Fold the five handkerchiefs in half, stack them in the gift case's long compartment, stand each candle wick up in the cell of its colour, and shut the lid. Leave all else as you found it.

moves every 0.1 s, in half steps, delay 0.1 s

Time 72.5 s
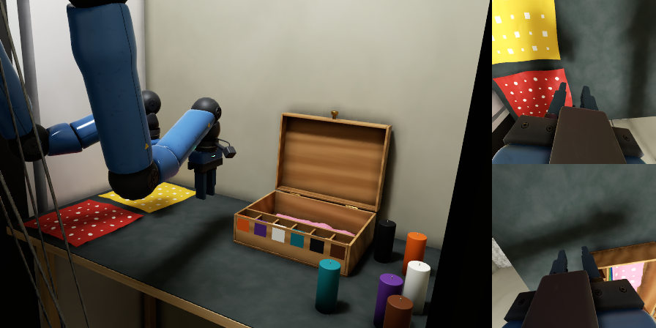C516 R474601521501600500551500586030e446565451 L430601547500600500569500427030e368563503

R453500504 L456500504500464500500
R455502505 L455502502500464500500
R456502504499500502503 L453504504500464503503
R455502502 L455502502500464503500
R455502502502500501504 L455502502500462500504
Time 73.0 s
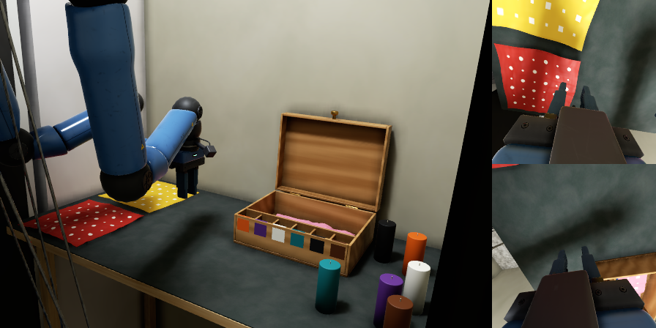C516 R462601523500600499551500586031e442565449 L417601549500600500590500456030e360565499

R455504502 L455504502500462500500
R453504504 L456504504500464500503
R453504504 L455504502500464500500
R455506502 L455504502500464500500
R455506502500500500503 L455506502500464500500
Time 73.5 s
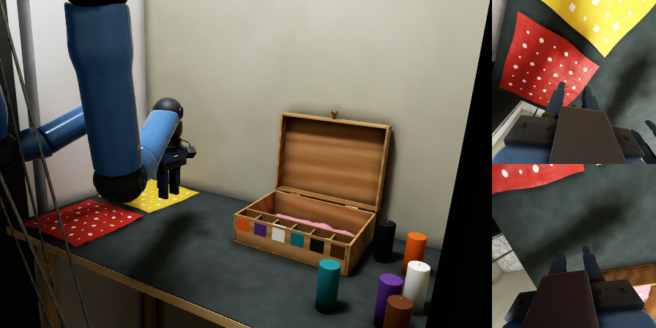C516 R449602524500600500551500586034e440566447 L405602549500600500600500490036e352566494

R455506502 L455508502500464500500
R455506502 L456506504502464501500
R455506502 L458506502500464503503
R453508504 L458508502500464500500
R453508504 L456510501500464500504
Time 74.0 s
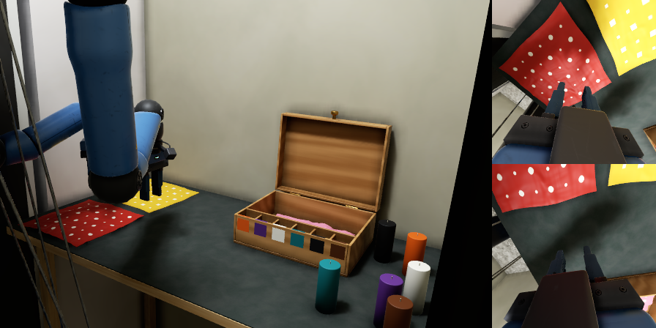C516 R436604524501600500551499586037e438566447 L393604550500600500597500525036e347567489

R453508504499500502503 L456508501500464500500
R453508504 L456508504500464500505
R452510506 L456510504500464500500
R454512507 L458512502500464500500
R454516507 L460516502502464501500
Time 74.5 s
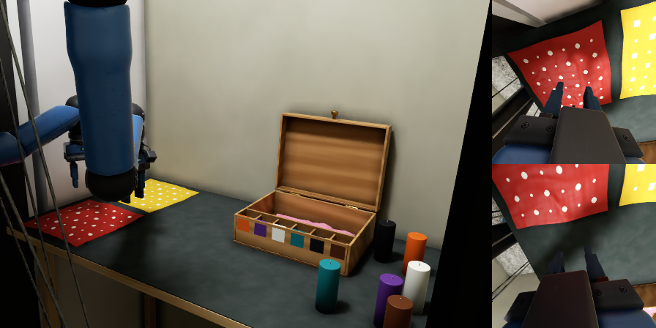C516 R423607526500600500551500586040e435566448 L380607551501600500582500557041e343567483

R452522506 L460522502500464503500
R452526506 L459528503499464502500
R454528507 L459530503500464500500
R462524506 L469526501500470500500
R473518504 L479518501502480501500
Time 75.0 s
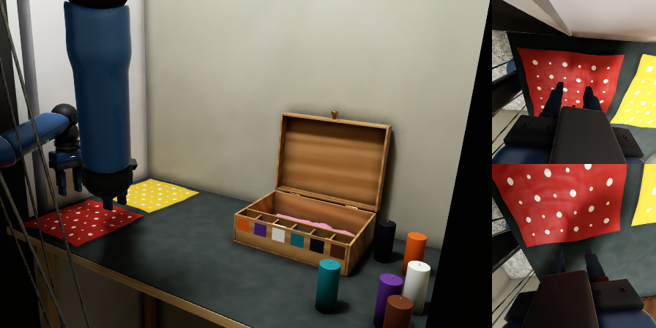C516 R410614527500600500551500586040e432565451 L369614551500600500558500582041e341567478

R487510500 L489508501502490501500
R497502500 L496502499
hold
hold
R500500500
R500504500 L500504500
